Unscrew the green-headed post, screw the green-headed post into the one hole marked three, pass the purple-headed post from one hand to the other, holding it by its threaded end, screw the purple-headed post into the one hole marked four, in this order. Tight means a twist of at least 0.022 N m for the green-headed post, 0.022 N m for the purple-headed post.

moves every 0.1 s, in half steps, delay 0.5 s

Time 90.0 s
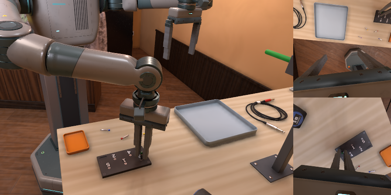C529 R504617371500600500400500500014e419539382 L537564455500600500420500440128e567515533

R498496501500530500486
R496498501500600500500
R498498501500628500500
R498498501500636500500
R498498501500638500500
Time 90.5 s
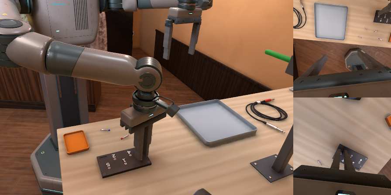C529 R504617371500600500432500427014e419538382 L537564455500600500420500440128e567515533

R498498501500638500500
R498498501500636500500
R498500501500636500500
R498500501500636500500
R498502501501636498500
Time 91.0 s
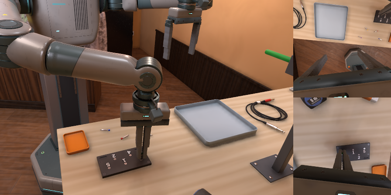C529 R504617371500600500400500508005e419539382 L537564455500600500420500440128e567515533

R498502501501636498500e501518504
R498502501500636500500
R498502501500636500500
R498502501500638500500
R498502501500638500500
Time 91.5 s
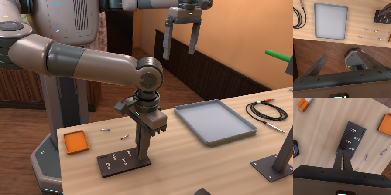C529 R504617371499600500458500591005e420540382 L537564455500600500420500440128e567515533

R498502501500636500500
R498502501500636500500
R498502501498636499500
R498502501498636499500
R498502501500636500500
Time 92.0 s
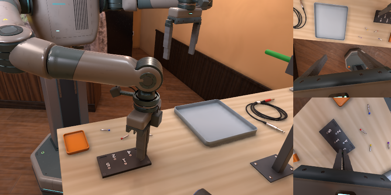C529 R504617371499600500559500581005e420542383 L537564455500600500420500440128e567515533

R498502501501636498500
R498502501501638498500
R498502501500638500500
R498502501500636500500
R498502501500606500500
